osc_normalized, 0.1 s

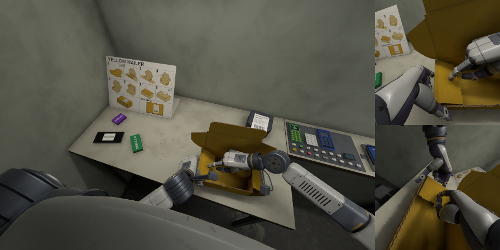R 398 -54 907, 1 21 -98, 4 98 21, 0, tips 33 78 95, 29 111 121, 5 40 64, -10 37 58, -22 37 55. L 355 46 915, 15 -34 -93, -92 -40 0, 71, tips 16 13 123, 15 -102 125, 6 -44 74, -10 -40 66, -21 -39 60. Head 18 52. Camera 121 23 1533, 58 19 -79, 31 -95 0

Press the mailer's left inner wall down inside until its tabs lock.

[0.004, 0.010, -0.034, 0.000, 0.000, 0.000, 1.00, 0.000, 0.000, 0.000, 0.000, 0.000, 0.000, 0.000, 0.000, 0.000, 0.000, 0.000, 0.000, 0.000, 0.000, 0.000, 0.000, 0.000, 0.000, 0.000, 0.000, 0.000, -0.44, 0.000, 0.000, 0.000, -0.002, -0.007, -0.003, 0.000, 0.000, 0.000, 0.000, 0.000, 0.000, 0.000, 0.000, 0.000, 0.000, 0.000]
